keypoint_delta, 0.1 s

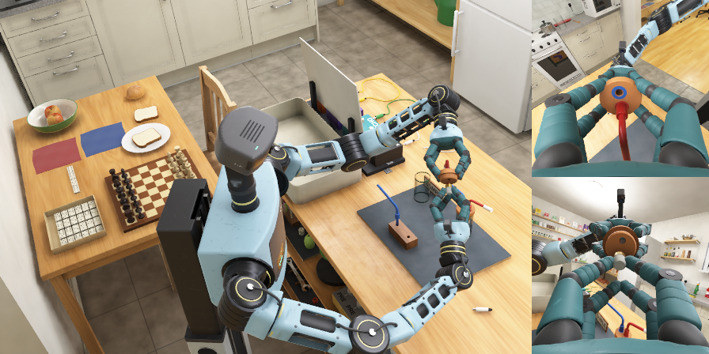R 342 1071 1147, 14 -41 90, 94 -21 -25, 9, tips 18 -13 130, 19 12 130, -19 5 130, -19 -5 130. L 342 1025 1180, -12 42 -90, -96 19 22, 34, tips 19 25 130, 19 -25 130, -19 -24 130, -19 25 131. Base. Camera 1394, -8 64 77, 99 13 0

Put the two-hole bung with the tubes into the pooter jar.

R500499501508500498491504502t500514493i500478489m500481489r500519489 L500500499514498497484502503t499476491i502539479m502539478r502460479 B500500500
